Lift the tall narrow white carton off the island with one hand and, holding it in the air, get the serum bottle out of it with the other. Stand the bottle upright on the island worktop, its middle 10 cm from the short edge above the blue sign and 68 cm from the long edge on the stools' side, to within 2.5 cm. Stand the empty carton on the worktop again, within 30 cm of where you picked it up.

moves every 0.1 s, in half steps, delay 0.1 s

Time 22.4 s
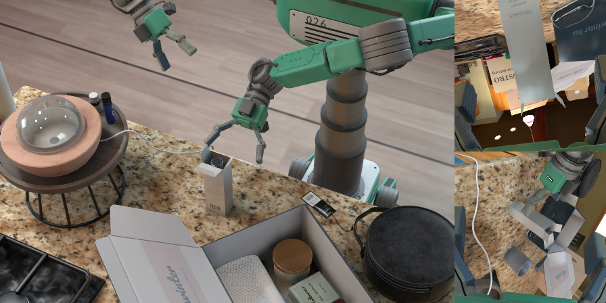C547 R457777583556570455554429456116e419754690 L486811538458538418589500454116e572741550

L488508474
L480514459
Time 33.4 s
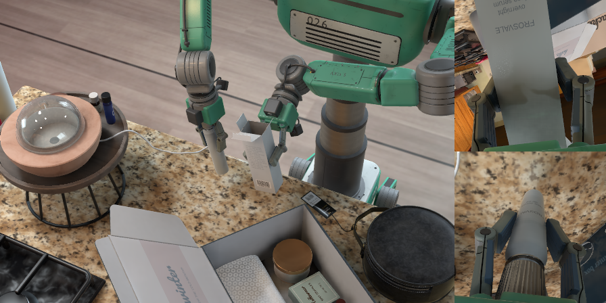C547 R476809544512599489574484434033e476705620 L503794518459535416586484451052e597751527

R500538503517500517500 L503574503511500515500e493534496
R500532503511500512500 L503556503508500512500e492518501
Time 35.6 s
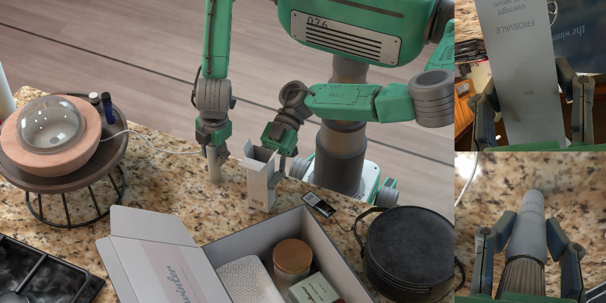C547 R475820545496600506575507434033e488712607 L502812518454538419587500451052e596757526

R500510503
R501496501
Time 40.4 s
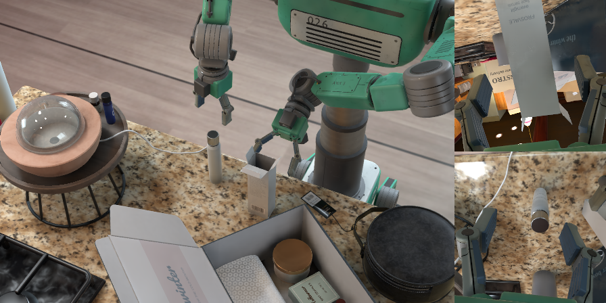C547 R476789552495600506575508434071e492697625 L510813532454538419587500451089e592751529

Le495486509
L504496504
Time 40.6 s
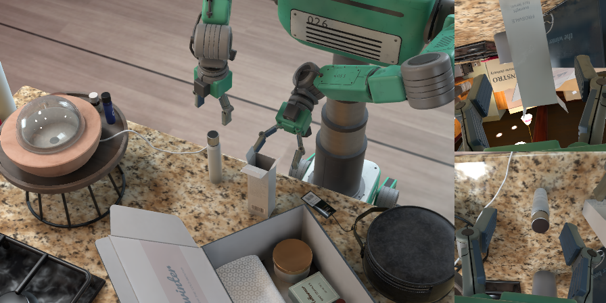C547 R476789552495600506575508434071e492697625 L512812535454538419587500451089e591748531

hold
hold
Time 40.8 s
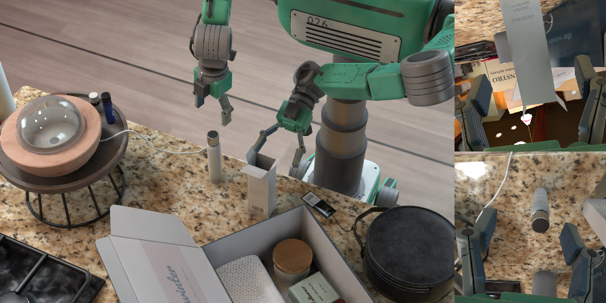C547 R476789552495600506575508434071e492697625 L512812536454538419587500451089e591747532

hold
hold
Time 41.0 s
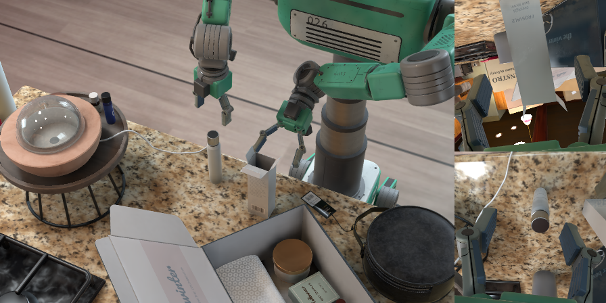C547 R476789552495600506575508434071e492697625 L512812536455538419587500451089e591747532

hold
hold
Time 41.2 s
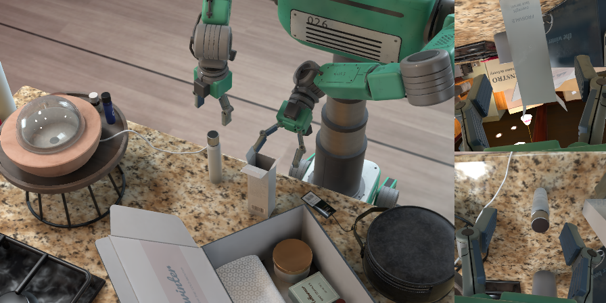C547 R476789552495600506575508434071e492697625 L512812536455538419587500451089e591747532

hold
hold
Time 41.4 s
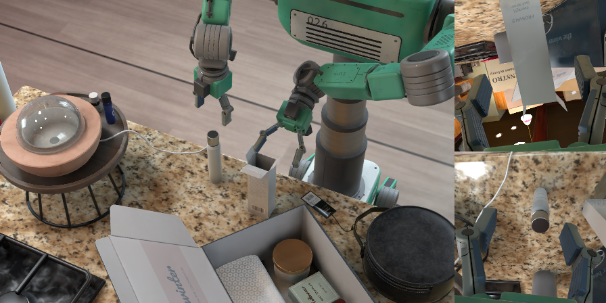C547 R476789552495600506575508434071e492697625 L512812536455538419587500451089e591747532

hold
hold
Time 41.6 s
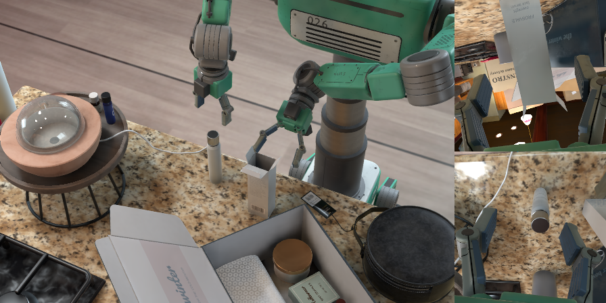C547 R476789552495600506575508434071e492697625 L512812536455538419587500451089e591747532

done
